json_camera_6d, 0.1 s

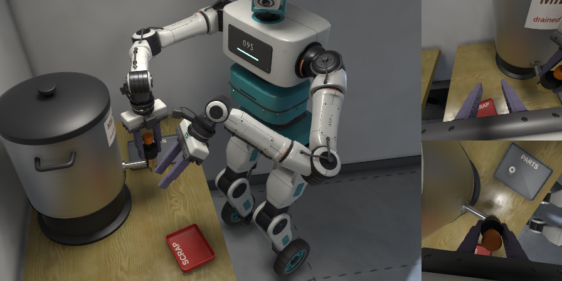R -193 34 1306, 1 75 66, 82 -38 43, 48. L -135 101 1146, -60 70 38, -27 -63 73, 48. Base. Camera 1837, -1 -75 -66
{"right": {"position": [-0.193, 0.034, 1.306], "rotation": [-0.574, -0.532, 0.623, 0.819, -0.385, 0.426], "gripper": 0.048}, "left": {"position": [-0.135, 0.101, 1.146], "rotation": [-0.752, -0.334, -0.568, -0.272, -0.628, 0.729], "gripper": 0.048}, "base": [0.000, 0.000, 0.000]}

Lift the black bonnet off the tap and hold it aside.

{"right": {"position": [-0.193, 0.034, 1.306], "rotation": [-0.574, -0.532, 0.623, 0.819, -0.385, 0.426], "gripper": 0.038}, "left": {"position": [-0.135, 0.101, 1.145], "rotation": [-0.752, -0.334, -0.569, -0.272, -0.628, 0.729], "gripper": 0.048}, "base": [0.000, 0.000, 0.000]}
